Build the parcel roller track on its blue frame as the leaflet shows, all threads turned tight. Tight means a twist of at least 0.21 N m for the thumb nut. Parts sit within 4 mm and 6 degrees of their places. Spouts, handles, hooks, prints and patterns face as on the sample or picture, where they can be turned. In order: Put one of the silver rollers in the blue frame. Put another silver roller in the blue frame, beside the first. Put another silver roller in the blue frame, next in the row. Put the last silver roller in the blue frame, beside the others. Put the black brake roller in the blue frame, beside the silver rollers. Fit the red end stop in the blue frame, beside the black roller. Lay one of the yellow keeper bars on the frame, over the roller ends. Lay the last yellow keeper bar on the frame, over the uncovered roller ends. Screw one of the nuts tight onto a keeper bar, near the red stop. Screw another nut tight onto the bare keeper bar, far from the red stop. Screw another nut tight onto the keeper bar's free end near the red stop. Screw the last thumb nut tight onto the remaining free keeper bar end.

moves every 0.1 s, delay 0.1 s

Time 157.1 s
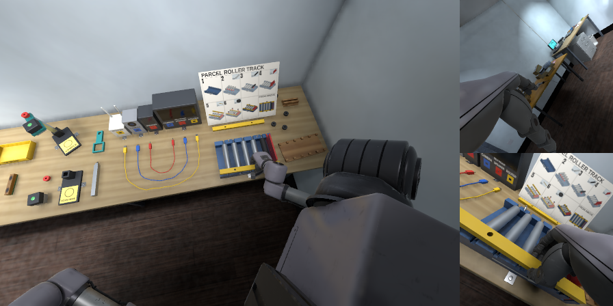C567 R533714318490599494481504598018t515526624i522559625m505559624r488543556l472540550e603637250 L380658163504589455536541584096t515512623i526395624m505394625r484394622l460398603e461645177 E440568

R499503498503499496500
R498504500501500496500
R499505501500500497500
R500505500
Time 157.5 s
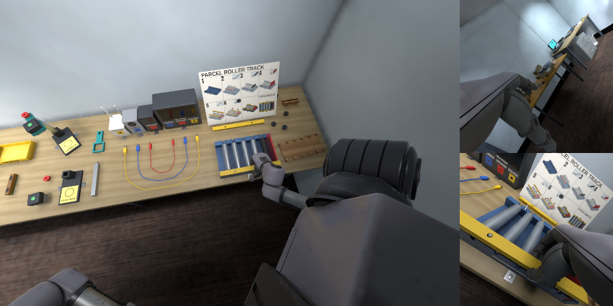C567 R533716318495600497480502598018t515526624i522559625m505559624r488543556l472540550e601638248 L380658163504589455536541584096t515512623i526395624m505394625r484394622l460398603e461645177 E440568

R500505500
R500504500
hold
hold
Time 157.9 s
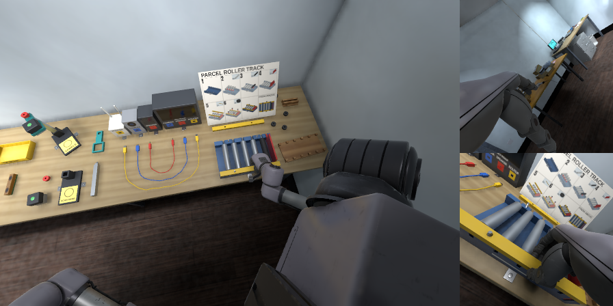C567 R533717318496600497480502598018t515526624i521559625m505559624r488543556l472540550e600639248 L380658163504589455536541584096t515512623i526395624m505394625r484394622l460398603e460645177 E440568

hold
R499499500
hold
hold
hold
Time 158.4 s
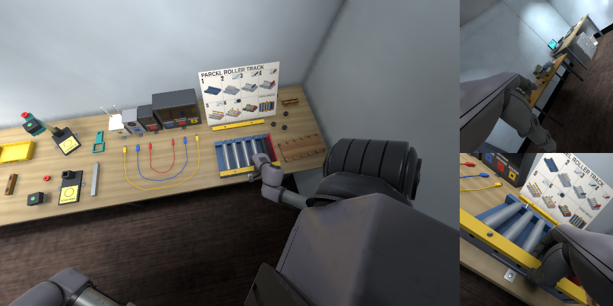C567 R533717317496600497480502598018t515526624i521559625m505559624r488543556l472540550e600639248 L380658163504589455536541584096t515512623i526395624m505394625r484394622l460398603e461645177 E440568

R500499500
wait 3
R499500500t503526492i499488495m500489495
Rt501508499i500496499m500497499
Rt500499500i500501500m500501500
